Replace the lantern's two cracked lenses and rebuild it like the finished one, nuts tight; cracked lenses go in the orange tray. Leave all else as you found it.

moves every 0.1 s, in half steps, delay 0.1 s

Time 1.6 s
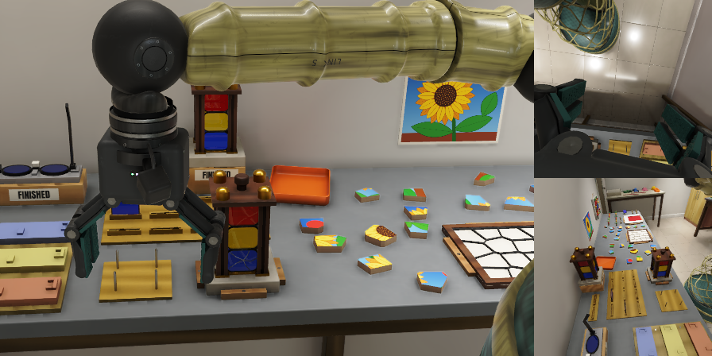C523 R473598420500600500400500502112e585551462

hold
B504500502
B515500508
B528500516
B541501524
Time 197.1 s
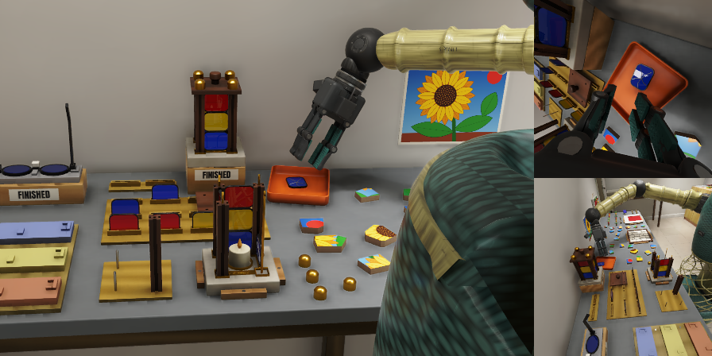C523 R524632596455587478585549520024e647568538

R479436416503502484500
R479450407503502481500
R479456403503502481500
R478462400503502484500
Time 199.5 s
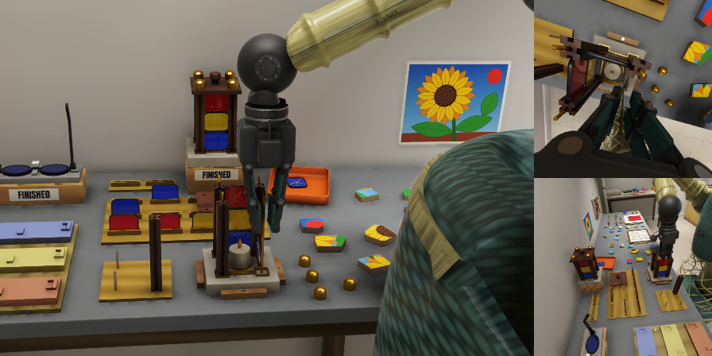C523 R503625506501599490599500515016e611518514

hold
hold
R499510497
R500522496
R499532497500498500500
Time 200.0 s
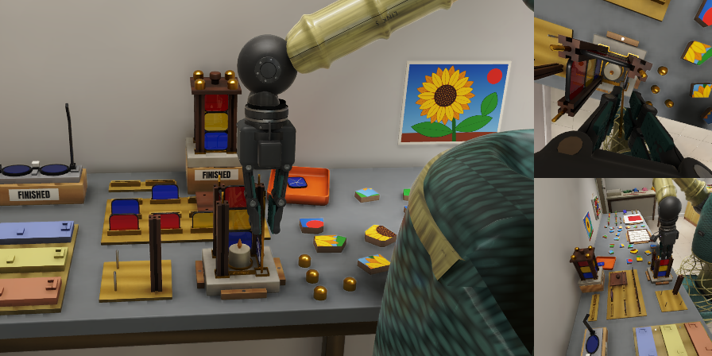C523 R503626506501599490599500515016e610518514

R498532499
R500530500
R500524500
R500512500
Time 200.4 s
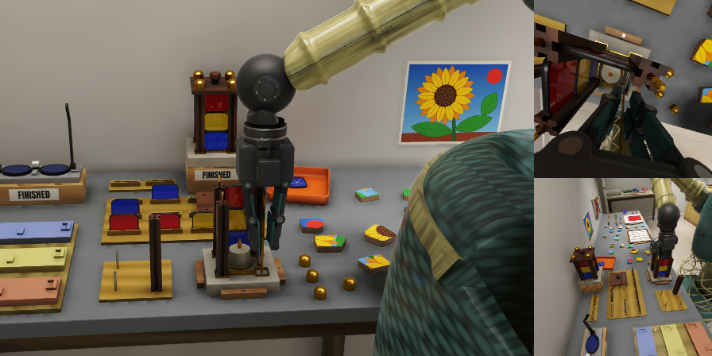C523 R503633506502599490599500515016e608521516

hold
hold
R501500498500500500484
hold
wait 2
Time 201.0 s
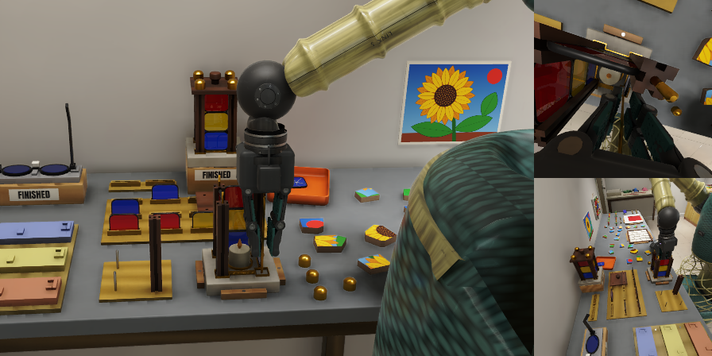C523 R503635506502599490599500515016e608521516

hold
hold
hold
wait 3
R498478499
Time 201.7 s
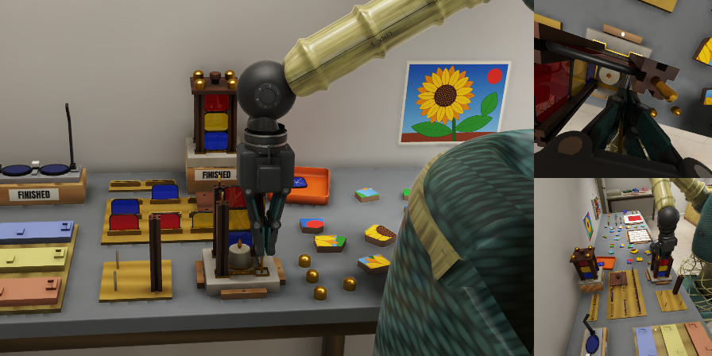C523 R503635506502599490599500515003e608521516

R499454497
R499436497
R500428500
R500426500
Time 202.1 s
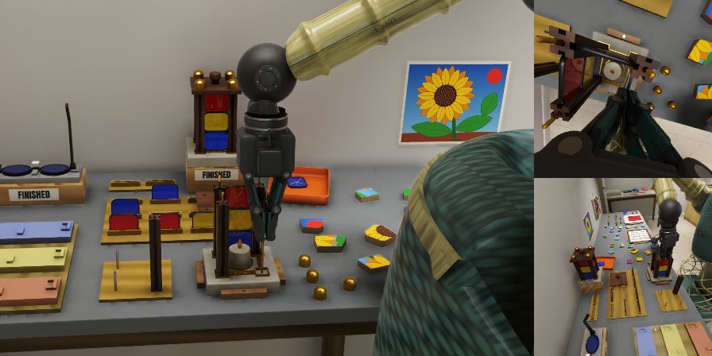C523 R503627505501599490599500515003e610518514

R500426500e518472478
R498426499
R497426501
R500432504
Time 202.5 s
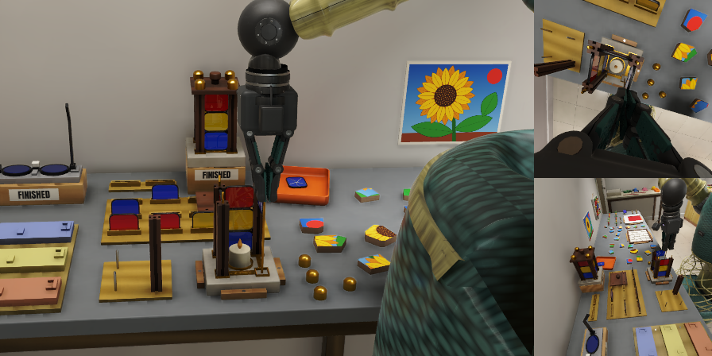C523 R503610505501599490599500515003e615512509

R503442513
R509464540500494496500
R516490572502484492500
R519510596504474488500
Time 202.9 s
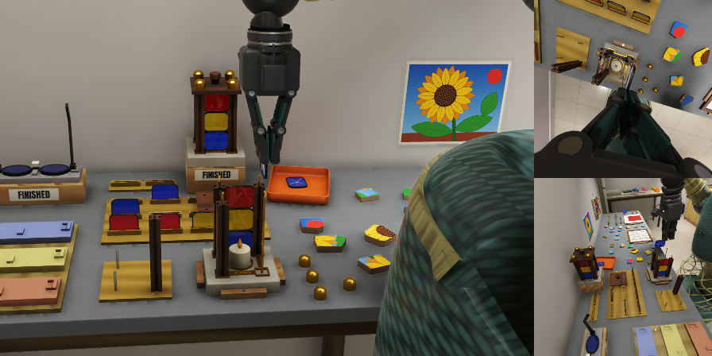C523 R504598509503599490598499517003e618510508

R523520603505466485500
R524526601509462482500
R524528601509460482500
R524532601511458483500
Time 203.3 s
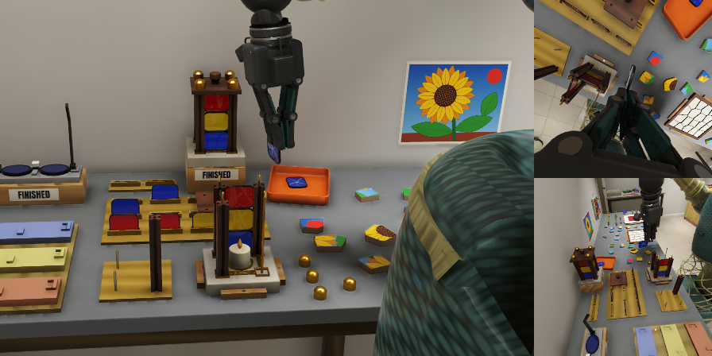C523 R509601531515599495591489539003e616517514

R524534601513458482500
R522536600515458483500
R520536599516460486500
R520542599517460488500
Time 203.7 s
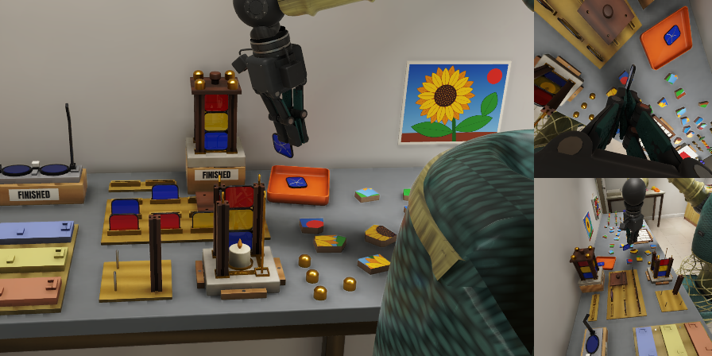C523 R514608553527596508573474563003e611524518

R521544597517458488500
R521552593517458488500
R518558589518460491500
R515568579517464493500
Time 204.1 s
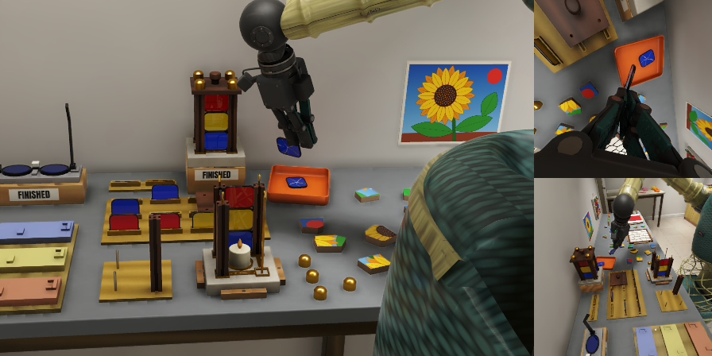C523 R519618574530591527549461578003e610529522

R513574564515468496500
R507572539510480498500
R503564517505490498500
R500550504
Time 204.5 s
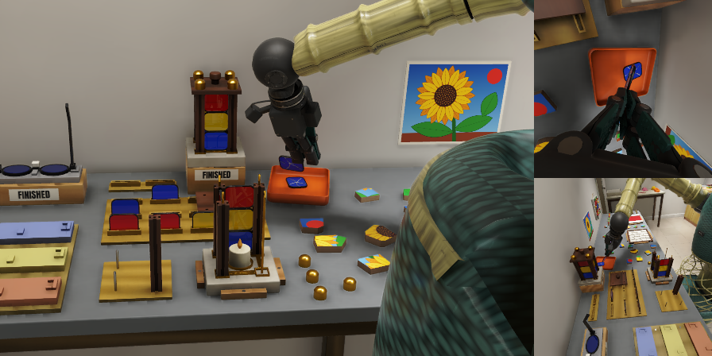C523 R522633588527587541530452582003e611536527

R498536499
R499518497
hold
R500500500
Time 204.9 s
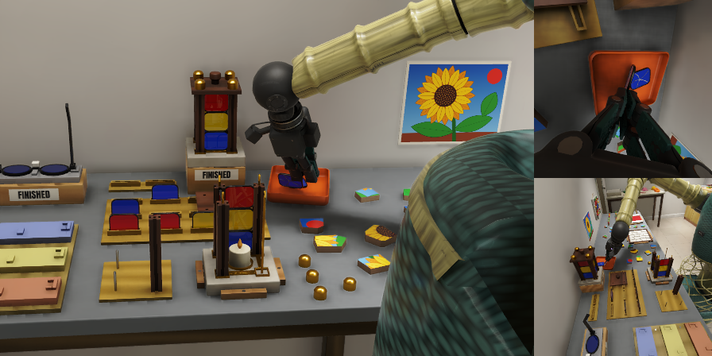C523 R522641589527586543528450582003e609540528

hold
hold
R498502499
R498506499
